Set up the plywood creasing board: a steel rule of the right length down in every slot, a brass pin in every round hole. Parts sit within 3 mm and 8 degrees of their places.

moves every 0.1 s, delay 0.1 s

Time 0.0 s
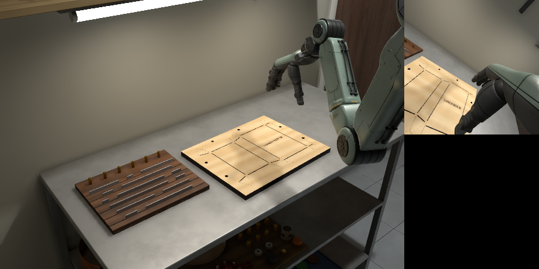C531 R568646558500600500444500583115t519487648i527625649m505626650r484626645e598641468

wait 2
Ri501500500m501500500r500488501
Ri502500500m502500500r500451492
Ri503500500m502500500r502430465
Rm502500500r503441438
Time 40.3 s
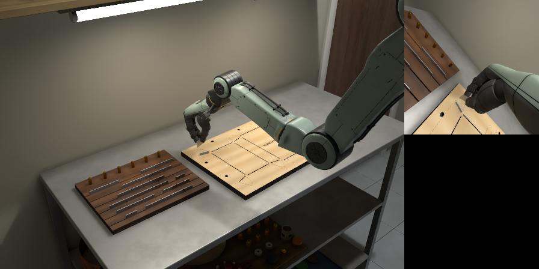C531 R503681552510599511425500566000t519547648i531563650m508564649r486551568e577638464

R546500536503496498500
R542500533502497498500
R537501530502498498500
R531504525502498498500
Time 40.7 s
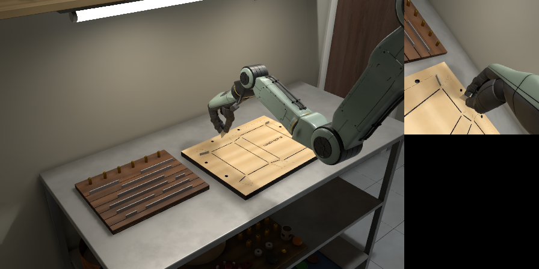C531 R522681567512598515422500562000t519547648i531563650m508564649r486551568e584638469

R524508519
R515512511501499499500
R507513505
R502508502
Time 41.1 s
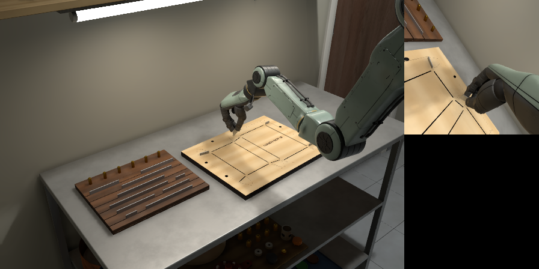C531 R530686573513598516420500560000t519547648i531563650m508564649r486551568e586638471

hold
R499500500
hold
hold
hold
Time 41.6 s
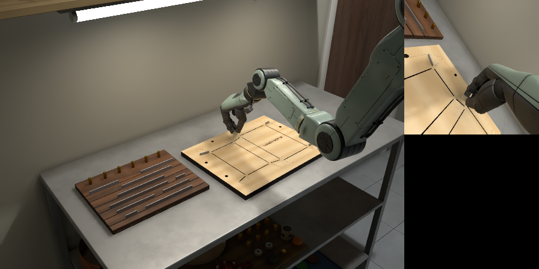C531 R530687573513598516420500560000t519547648i531563650m508564649r486551568e586638471

R500502500498502497500
R501505500496505494500
R500505501495505494500
R500506500495505494500
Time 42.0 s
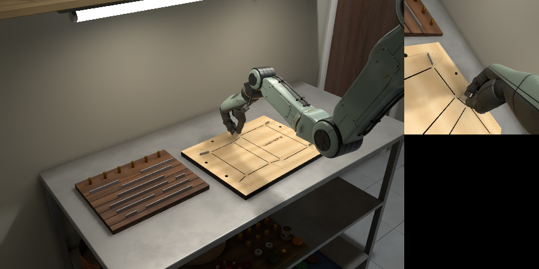C531 R531689573520597510424509564000t519547648i531563650m508564649r486551568e583636474

R500504500497503496500
R500503500
R499502501
R498501502
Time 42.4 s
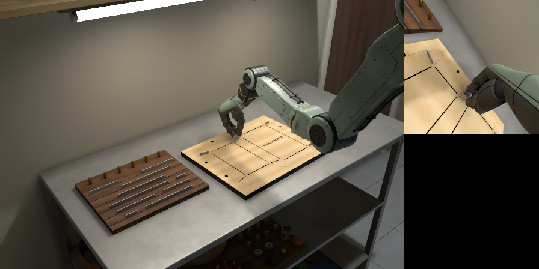C531 R530690573524597507426513566000t519547648i531562650m508564649r486551568e582635476

R498501502
R498501501
R498500501
R498501500501500501500
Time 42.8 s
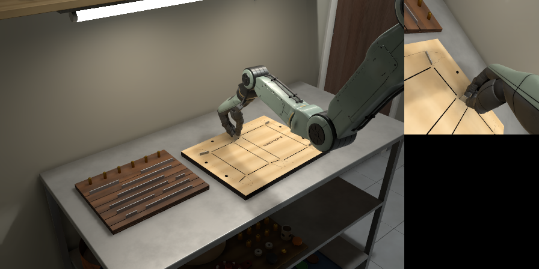C531 R530690573524597507426513566000t519547648i531562650m508564650r486551568e581634477

R501502497503499503500
R504502494503499506500
R506502496501499511500
R507503499497499513500
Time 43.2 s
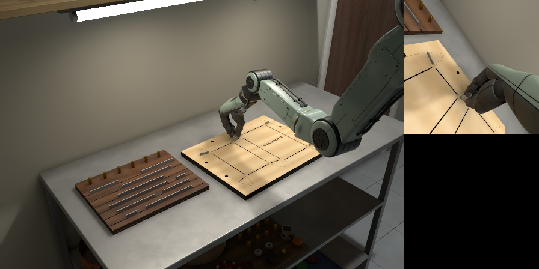C531 R530691572514598511424504565000t519547648i531562650m508564649r486551568e585637472

R506504502493499512500t503510497
R503504504492499508500
R501502503494500504500
hold
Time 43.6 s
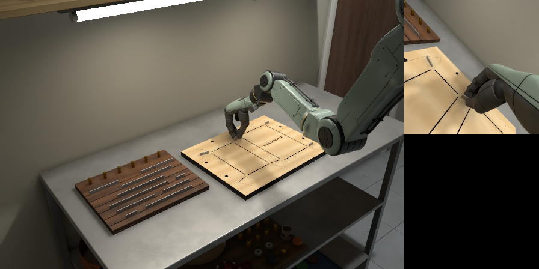C531 R532692573501600501424500565000t519547648i531563650m508564649r486551568e587636476

hold
hold
hold
R500502501499500501500t501505499i499497499m500498499
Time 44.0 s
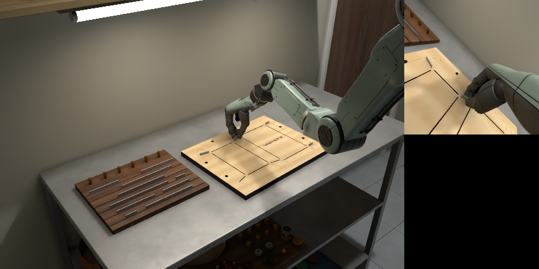C531 R532692573501600501424500565000t519547648i531563650m508564649r486551568e587636476

R501504501t499500500i500500501m500499500
R501503500t500499500i500501500m500501500
hold
Rt500500499i500503500m500502500
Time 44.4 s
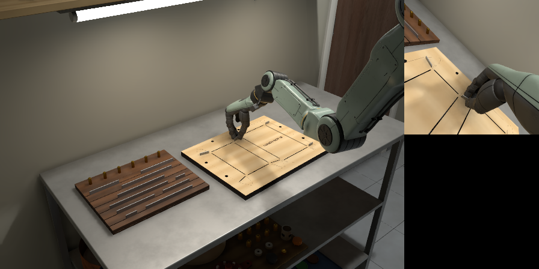C531 R532693573500600500424500565001t519545649i531563650m508565649r486551568e588636476

Rt500499500i500502500
Rt501495500i500506500m500505500r500500501
Rt501493500i501512499m500507500r500498505
Ri500512499r500499506
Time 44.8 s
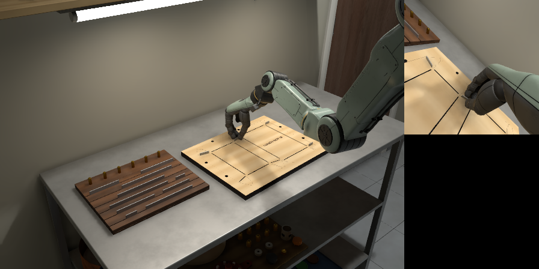C531 R532693573500600500424500565010t519541648i531569650m508570649r486551569e588636476

Rt500495501i500507500r500499507
R500499500i499500501r500499506
R500492500m500501500r500499505
R499485499i500497500r500499503
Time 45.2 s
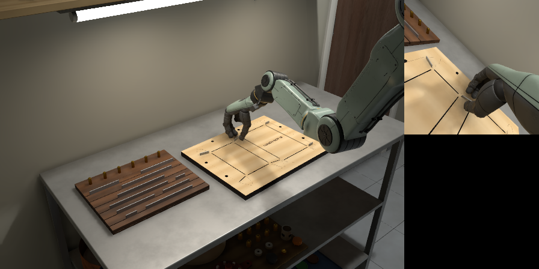C531 R532692573500600500424500565019t519536649i531575650m508573650r486549578e588636476

R493480492500501500500t500502500
R486479483i500499500
R478485473500502500500t500502499r500500501
R471494464500504500500
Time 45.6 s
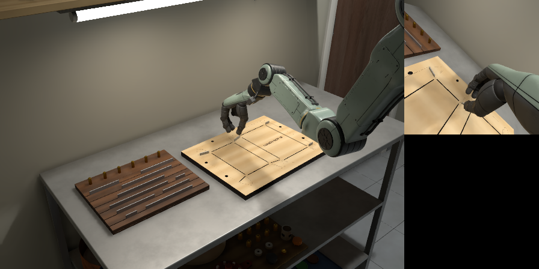C531 R526684566500600500425500566017t519538649i531573650m508574650r486548579e586638471

R465499457499505500500t500501500
R462500454499505500500
R461500452500504500500
R461500452500504500500
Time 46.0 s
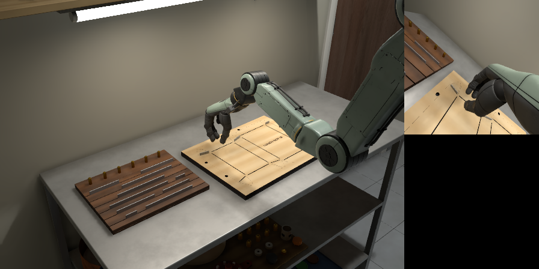C531 R509683546500600500430500572016t520539649i531573650m508574650r486548580e584641460

R461500452500505500500
R462500453499505500500
R465500457499504501500
R469500462500504501500
